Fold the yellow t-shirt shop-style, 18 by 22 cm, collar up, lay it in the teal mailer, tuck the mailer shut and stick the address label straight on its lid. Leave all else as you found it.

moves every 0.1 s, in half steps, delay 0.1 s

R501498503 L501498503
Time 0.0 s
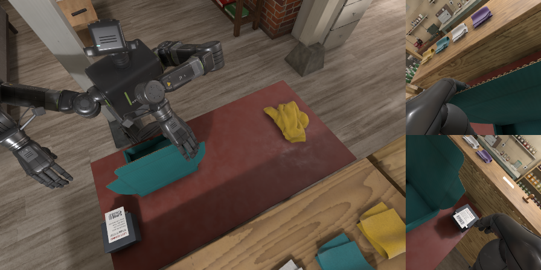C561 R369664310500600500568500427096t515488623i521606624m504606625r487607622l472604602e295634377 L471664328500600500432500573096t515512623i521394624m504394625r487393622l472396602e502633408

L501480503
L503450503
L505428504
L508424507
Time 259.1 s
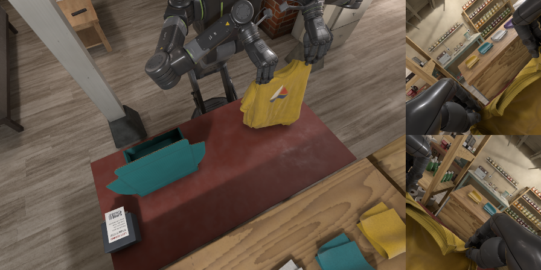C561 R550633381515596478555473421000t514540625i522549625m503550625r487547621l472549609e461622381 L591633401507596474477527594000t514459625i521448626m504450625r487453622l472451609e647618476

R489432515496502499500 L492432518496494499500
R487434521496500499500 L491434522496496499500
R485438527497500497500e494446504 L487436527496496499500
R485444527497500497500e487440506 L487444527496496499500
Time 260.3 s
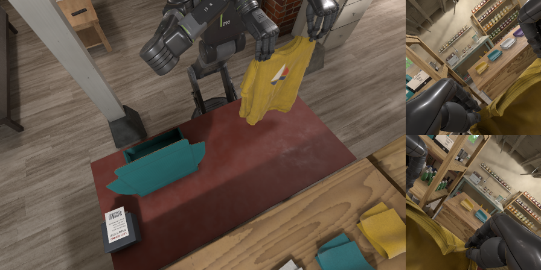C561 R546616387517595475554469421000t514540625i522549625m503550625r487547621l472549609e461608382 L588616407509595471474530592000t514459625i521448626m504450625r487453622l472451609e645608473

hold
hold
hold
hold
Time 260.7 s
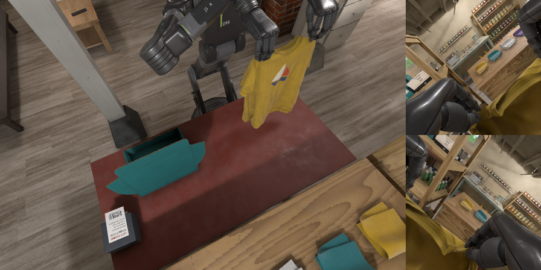C561 R547616387517595475554469421000t514540625i522549625m503550625r487547621l472549609e461608382 L588616407509595471474531592000t514459625i521448626m504450625r487453622l472451609e645608473

hold
hold
hold
hold
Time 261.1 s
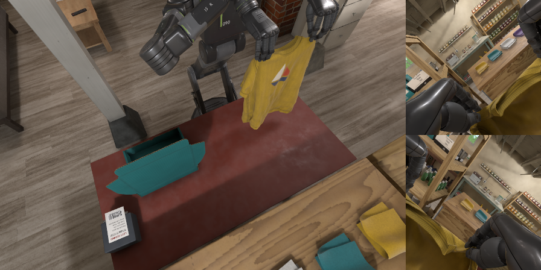C561 R547616387517595475554469421000t514540625i522549625m503550625r487547621l472549609e461608382 L588616407509595471474530592000t514459625i521448626m504450625r487453622l472451609e645608473

hold
hold
hold
hold
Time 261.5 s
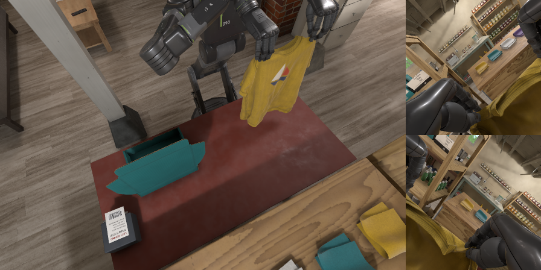C561 R547617387517595475554469421000t514540625i522549625m503550625r487547621l472549609e461608382 L588616407509595471474530592000t514459625i521448626m504450625r487453622l472451609e645608473

hold
hold
hold
hold
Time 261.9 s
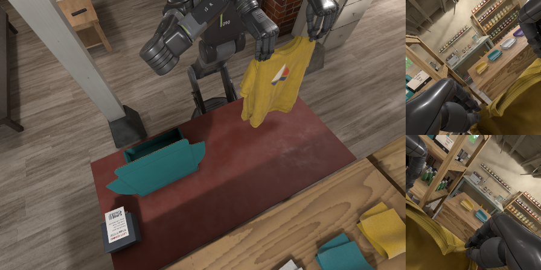C561 R547616387517595475554469421000t514540625i522549625m503550625r487547621l472549609e461608382 L588616407509595471474531592000t514459625i521448626m504450625r487453622l472451609e645608473

B496500500
B484501501
B472501502
R493492515 B466501502
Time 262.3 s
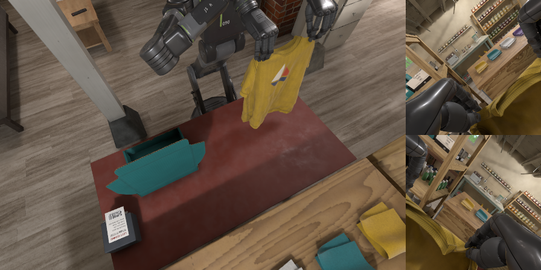C561 R545617390517595475554470421000t514540625i522549625m503550625r487547621l472549609e459608387 L587617411508595471473530592000t514459625i521448626m504450625r487453622l472451609e642608479

B472501501
B486501500
hold
hold
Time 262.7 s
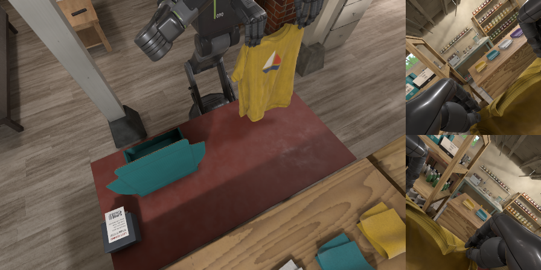C561 R540615402518595474554468422000t514540625i522549625m503550625r487547621l472549609e457608394 L582615422509595470473532591000t514459625i521448626m504450625r487453622l472451609e640608486

hold
hold
hold
hold
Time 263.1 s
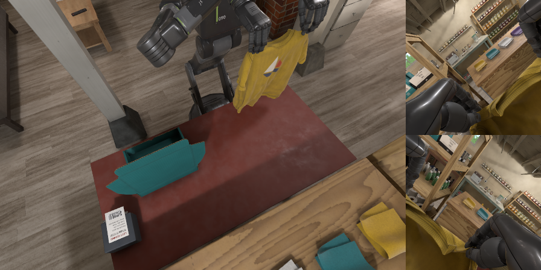C561 R542617398517595475554470422000t514540625i522549625m503550625r487547621l472549609e457608393 L584617418509595471473530591000t514459625i521448626m504450625r487453622l472451609e640608485

hold
hold
hold
hold
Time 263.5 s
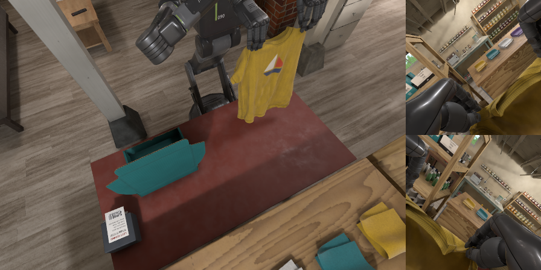C561 R542616399517595475554469422000t514540625i522549625m503550625r487547621l472549609e457608393 L584616419509595471473531591000t514459625i521448626m504450625r487453622l472451609e640608486

hold
hold
R495498509 L495498509
R486500525502502501500e492484506 L486500525502498501500
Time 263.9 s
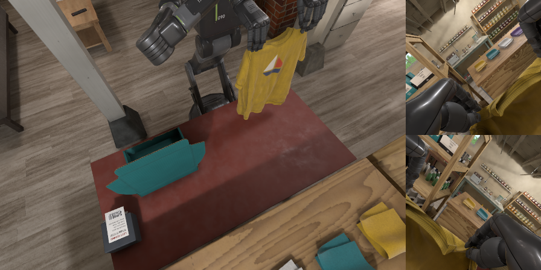C561 R542616399517595475554469422000t514540625i522549625m503550625r487547621l472549609e457608393 L584616419509595471473531591000t514459625i521448626m504450625r487453622l472451609e640608486

R475502544503504503500e483460513 L475502544504498501500e497472510
R470508553505506504500e480450517 L470508553506496502500e498454518
R471510549505506504500e482452515 L474510553506496502500e501450523
R479522537505504504500e484464511 L481522538508496502500e500474513
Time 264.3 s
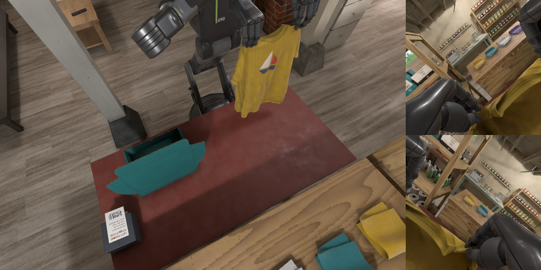C561 R538618406515596476552472420000t514540625i522549625m503550625r487547621l472549609e454602395 L579618427508596473471528592000t514459625i521448626m504450625r487453622l472451609e639604487

R488534523507502504500e484476510 L488534523508498502500e501488511
R494548513507502504500e485488508 L494548511508500502500e504496512
R497554503507502504500e489506501 L499554504508500502500e506508508
R502558492505500504500e496522494 L504558493508500502500e508524502
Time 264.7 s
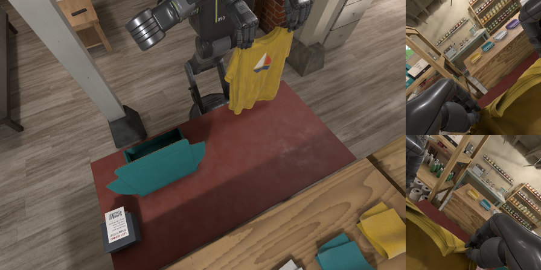C561 R535626410512597480552477417000t514540625i522549625m503550625r487547621l472549609e451597397 L577626431507597478470523593000t514459625i521448626m504450625r487453622l472451609e640601490

R508558482505500504500 L508558482508500502500
R514556471505500504500 L514554471506500502500
R518554464505500504500 L518554464506500502500
R519554460506500502500 L521554463
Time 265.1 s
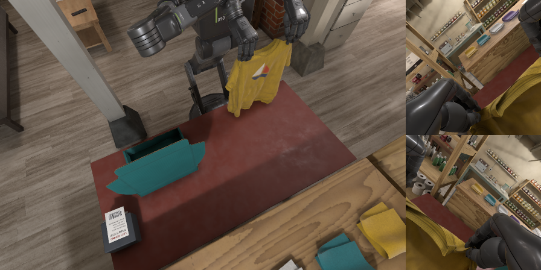C561 R537636407510598484552481417000t514540625i522549625m503550625r487547621l472549609e451602396 L579636427506598482470519593000t514459625i521448626m504450625r487453622l472451609e641606489

R519552462 L521554463502500501500
R517554459502500501500 L519554462502500501500
R520552458 L520554458
R521552454502500501500 L521552454502500501500
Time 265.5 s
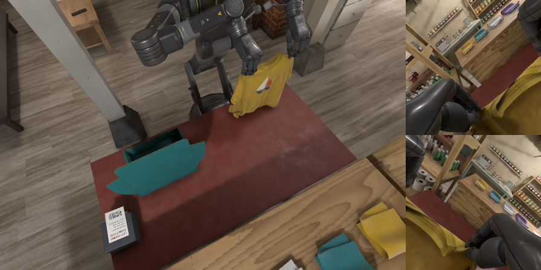C561 R541648398509599486553484416000t514540625i522549625m503550625r487547621l472549609e451612394 L583648418505599485470516594000t514459625i521448626m504450625r487453622l472451609e642615488

R522552452502500501500 L524552453
R523552451 L524552451502500501500
R523554451499500502500 L524554451
R524554451 L524552451
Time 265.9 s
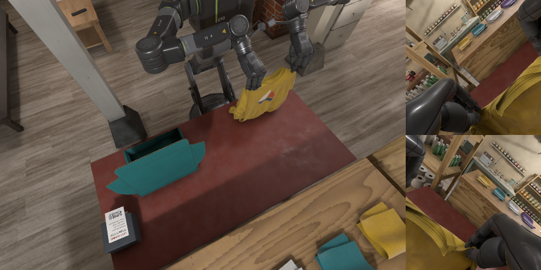C561 R545657390508599488553485416000t514540625i522549625m503550625r487547621l472549609e452617393 L587658410504599487470514594000t514459625i521448626m504450625r487453622l472451609e642620487

R524554451502500501500 L524552451500498500500
R524554451 L524554451
R523552451 L524554451
R523554451498500499500 L524554451
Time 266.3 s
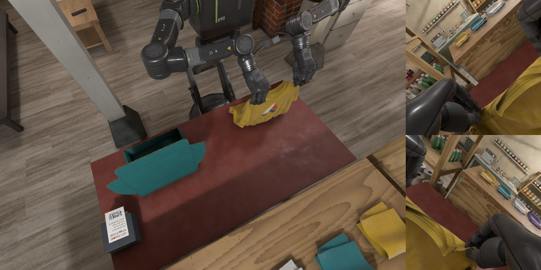C561 R551670379507599489553487416000t514540625i522549625m503550625r487547621l472549609e455625392 L593670399504599487469513594000t514459625i521448626m504450625r487453622l472451609e640628484

R524552451 L524552451
R524552451 L524552451
R524550451 L524550451
R524550451e525522500 L524550451
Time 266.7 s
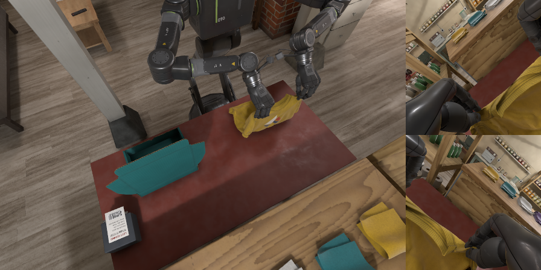C561 R555680369507599489553487416000t514540625i522549625m503550625r487547621l472549609e459631392 L597680390504599487469513594000t514459625i521448626m504450625r487453622l472451609e638633481

R524548453e527520500 L524550453
R521548454e529520501 L523546455
R521546454 L523546455
R521544454 L521542454
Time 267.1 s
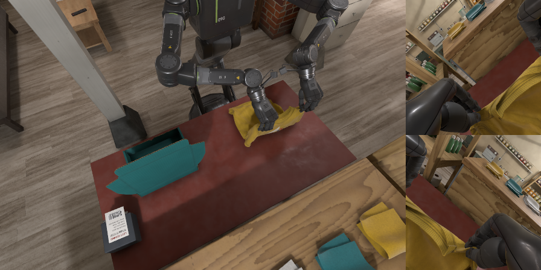C561 R560690360507599489553487416000t514540625i522549625m503550625r487547621l472549609e464634393 L602690381504599487469513594000t514459625i521448626m504450625r487453622l472451609e634638478

R521542454 L523542457498500499500e478516476
R521540456 L523540457e478514476
R520538458497500497500 L522540459496500499500e476516475
R520538458 L520540458
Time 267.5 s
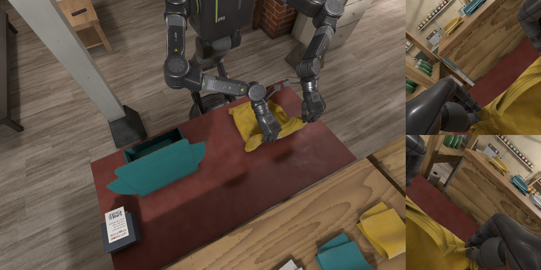C561 R564699352507599488553486416000t514540625i522549625m503550625r487547621l472549609e470639393 L606699372504599487469514594000t514459625i521448626m504450625r487453622l472451609e630641473

R519536460 L519536460496500499500
R519536460496502499500 L519534460
R519534460 L519534460496500499500
R519534462 L519532462
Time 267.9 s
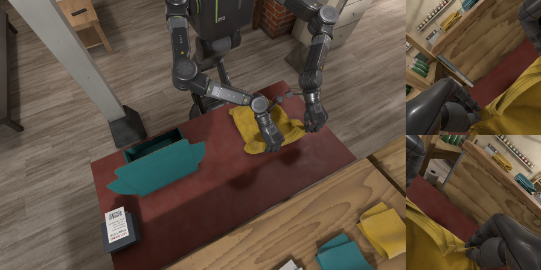C561 R568706344508599487553485416000t514540625i522549625m503550625r487547621l472549609e478643395 L610706364505599486470515594000t514459625i521448626m504450625r487453622l472451609e625645468

R519532462496500499500 L519532462
R519532462 L519530462496498499500
R516528465 L518530466
R510516476 L511518478
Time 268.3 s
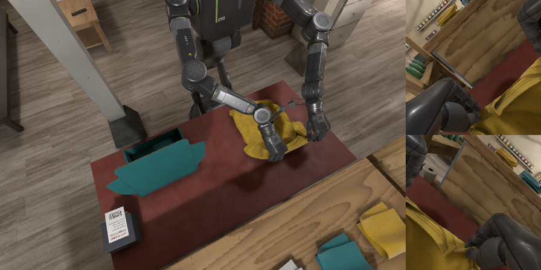C561 R572713336508599486553484417000t514540625i522549625m503550625r487547621l472549609e486647398 L613713357505599484469517594000t514459625i521448626m504450625r487453622l472451609e617648463

R503504490499500497500
hold
hold
hold
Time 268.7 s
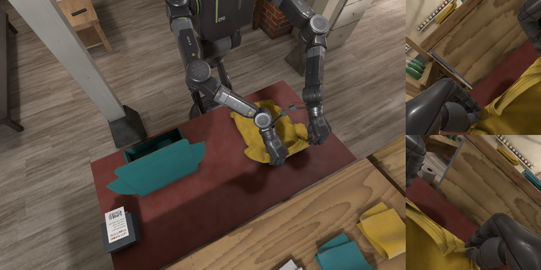C561 R572714335509598485553483417000t514540625i522549625m503550625r487547621l472549609e488648398 L614714355506598484469517594000t514459625i521448626m504450625r487453622l472451609e616649462

hold
R499498502 B503500500
B513500501
L500498500 B525500501
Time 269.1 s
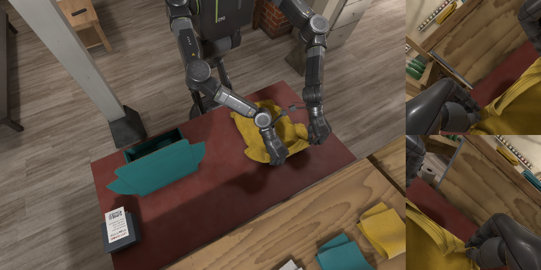C561 R573713334510598485553482417000t514540625i522549625m503550625r487547621l472549609e489648397 L615713355506598483469518593000t514459625i521448626m504450625r487453622l472451609e616649460

B532500502
B529500501
B517500501
hold
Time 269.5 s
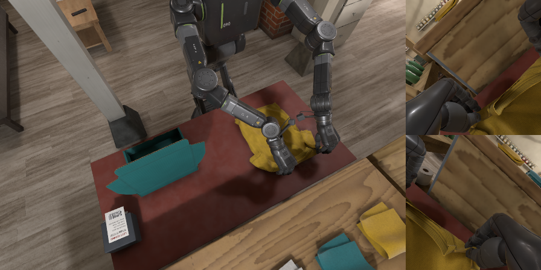C561 R580716322509599486553484417000t514540625i522549625m503550625r487547621l472549609e494648387 L621716342505599484469516594000t514459625i521448626m504450625r487453622l472451609e621649450

hold
hold
hold
hold
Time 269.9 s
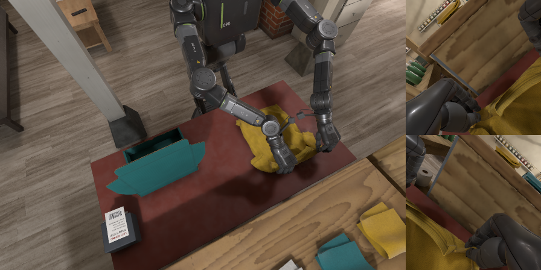C561 R578713325510598485553482417000t514540625i522549625m503550625r487547621l472549609e494647387 L620713346506598483469518593000t514459625i521448626m504450625r487453622l472451609e622649451

hold
hold
hold
hold
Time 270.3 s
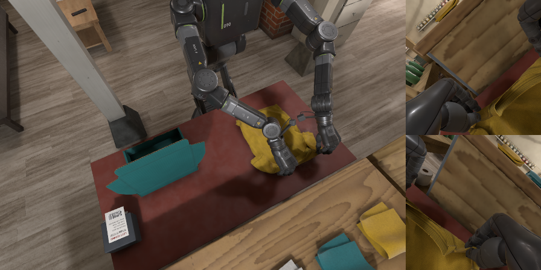C561 R579714324509599486553483417000t514540625i522549625m503550625r487547621l472549609e494648387 L620714344506599484469517593000t514459625i521448626m504450625r487453622l472451609e621649451

hold
hold
R500514500498500499500e502518501 L498514499498500499500e499518497
R499528497496500499500 L499528497496500499500
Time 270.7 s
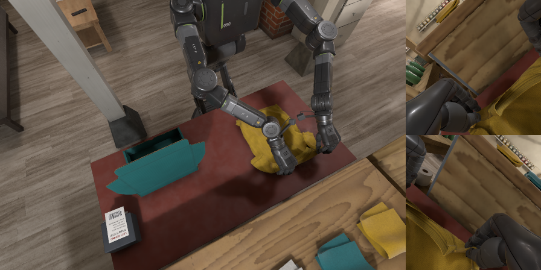C561 R579714324510598485553482417000t514540625i522549625m503550625r487547621l472549609e494648387 L620714344506598483469518593000t514459625i521448626m504450625r487453622l472451609e621649451

R496542499496502499500 L499542497496500499500
R497536495495502496500 L501536496494500498500
R497540497495502496500 L499540497494502498500
R496538499495500496500 L501538498494502498500
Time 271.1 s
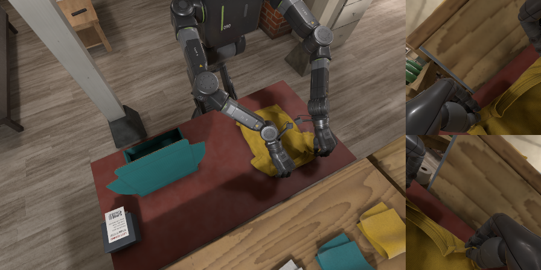C561 R579723323511598482552479417000t514540625i522549625m503550625r487547621l472549609e496654389 L620723343507598480469521593000t514459625i521448626m504450625r487453622l472451609e618655450

R498522499 L500524500496500499500
L499508502
R499498502
hold
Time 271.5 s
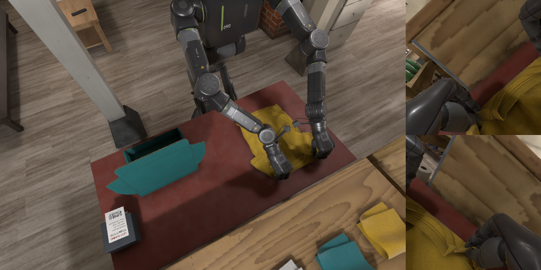C561 R579726322512597481552478418000t514540625i522549625m503550625r487547621l472549609e497656390 L620726343507597479470522593000t514459625i521448626m504450625r487453622l472451609e616657450

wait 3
L501496503
L502496501
hold
L499498502
hold
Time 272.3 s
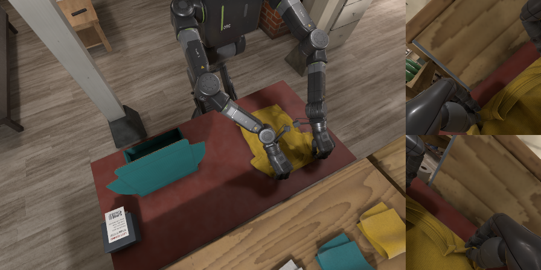C561 R579726322512597481552478418000t514540625i522549625m503550625r487547621l472549609e497656390 L621726343507597479470522593000t514459625i521448626m504450625r487453622l472451609e616657450

hold
R498498499t505533483i497482491m502492495r500502500l500502500 L500496500t505468484i498518492m501506497r500499500l500498500
R501498498t503515493i499497498m501502498r500508501l499509501 L501496498t503486493i499504497m500497499r500493500l499493501
R501496496t502494499i499512500m501511500r500520502l499515501 L501496496t501507499i500489500m500489500r499482500l499482501
R501496496t501486500i499512499m500515500r500515500l500516500 L503496497t500515500i499485500m500489500r500485500l500482500
